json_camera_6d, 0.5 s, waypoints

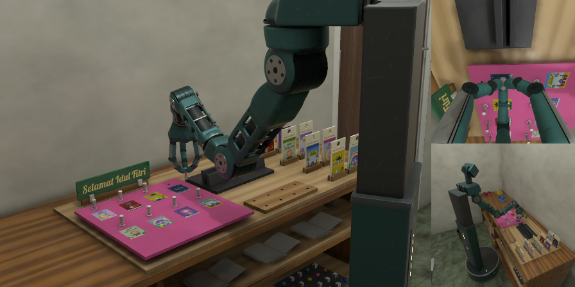R -93 75 1669, 4 95 30, 16 29 -95, 6, tips 0 -10 151, 10 6 151, -10 6 151. Base. Camera 676, -4 -95 -30
{"arm": {"position": [-0.093, 0.075, 1.669], "rotation": [0.986, -0.087, 0.141, 0.160, 0.285, -0.945], "gripper": 0.006, "thumb": [0.000, -0.010, 0.151], "index": [0.010, 0.006, 0.151], "middle": [-0.010, 0.006, 0.151]}, "base": [0.000, 0.000, 0.000]}

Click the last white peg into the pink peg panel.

{"arm": {"position": [-0.150, 0.074, 1.697], "rotation": [0.962, -0.117, 0.246, 0.270, 0.286, -0.919], "gripper": 0.013, "thumb": [0.000, 0.009, 0.139], "index": [-0.015, -0.009, 0.132], "middle": [0.015, -0.009, 0.132]}, "base": [0.000, 0.000, 0.000]}
